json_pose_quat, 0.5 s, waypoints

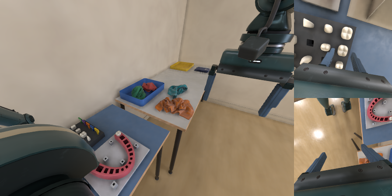R 417 6 493, 0 0 -100, 0 100 0, 110. L 72 683 95, 1 -19 -98, -100 -5 0, 52. Base. Camera 103 52 646, 70 49 -52, 58 -82 0
{"right": {"position": [0.417, 0.006, 0.493], "rotation": [0.000, 0.000, -1.000, 0.000], "gripper": 0.110}, "left": {"position": [0.072, 0.683, 0.095], "rotation": [0.065, 0.722, -0.686, 0.067], "gripper": 0.052}, "base": [0.000, 0.000, 0.000]}

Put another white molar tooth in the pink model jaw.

{"left": {"position": [0.072, 0.683, 0.058], "rotation": [0.060, 0.720, -0.688, 0.063]}, "base": [0.000, 0.000, -0.001]}
